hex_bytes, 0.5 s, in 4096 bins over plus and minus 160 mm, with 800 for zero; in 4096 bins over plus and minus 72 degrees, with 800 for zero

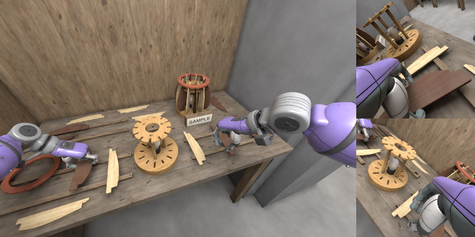R 154 371 298, -4 100 -3, -62 0 78, 20, tips 15 29 124, 24 64 125, 6 64 125, -10 40 66. L -391 515 308, 0 100 0, -96 0 -28, 36, tips 15 -12 114, 16 -81 115, 6 -44 64, -10 -42 56. Base. Camera 557, 0 64 77, 100 0 0

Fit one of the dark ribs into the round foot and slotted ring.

BB3C625E78D79FFAA3C948008008008008008008008008008008008009085293D581063CA37C82800800800800800800800800800800800800800800800
